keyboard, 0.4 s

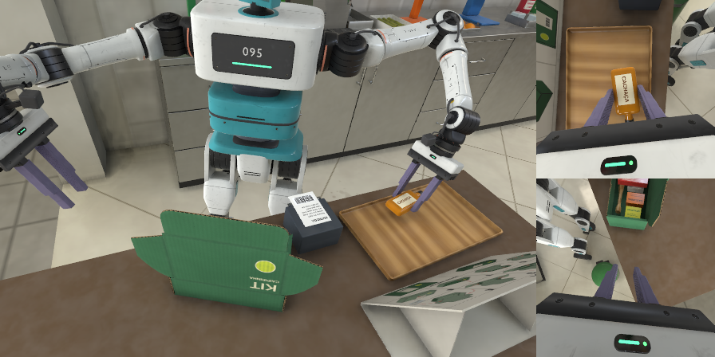R -365 476 457, 36 93 -1, -15 5 -99, 37. L 444 639 647, -28 94 -19, -54 1 84, 56. Base. Camera 1502, 4 67 74, 100 -6 0

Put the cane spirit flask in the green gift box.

L> r16 w1 x10
